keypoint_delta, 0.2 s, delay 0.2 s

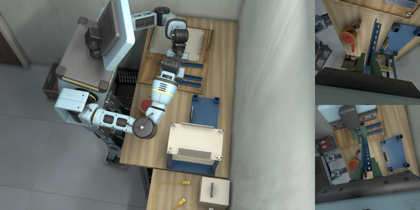R 52 1465 921, 8 96 28, 97 -1 -24, 22. L 63 1542 1003, -12 83 -54, 97 -1 -24, 17. Base. Camera 1778, -2 89 46, 100 2 0

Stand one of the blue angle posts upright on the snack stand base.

R500499500521500495479500506 L503483513500499500500499499 B500500500
